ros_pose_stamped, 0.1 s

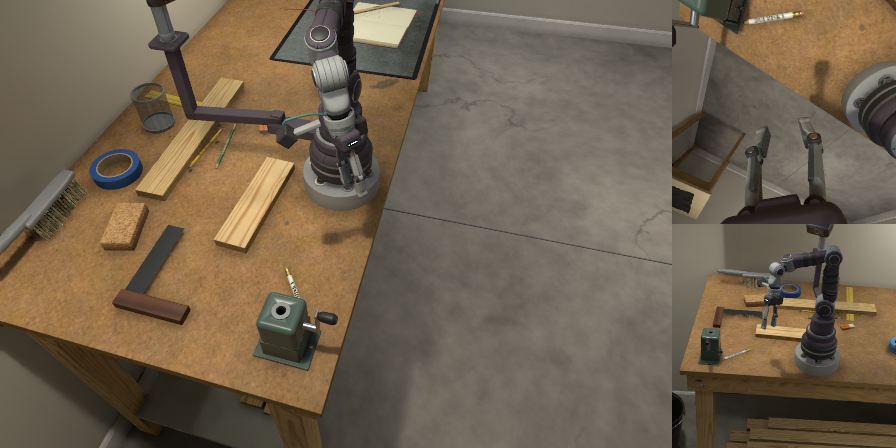R 193 76 1111, 6 19 -98, -68 -71 -18, 36. Camera 714 209 1646, -61 -19 -77, -28 96 -2
pose: {position: {x: 0.1928, y: 0.0758, z: 1.1108}, orientation: {x: -0.925, y: 0.365, z: 0.005, w: 0.100}}
gripper: {position: 0.0357}

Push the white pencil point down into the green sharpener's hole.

pose: {position: {x: 0.2058, y: 0.0610, z: 1.0928}, orientation: {x: -0.879, y: 0.461, z: 0.011, w: 0.118}}
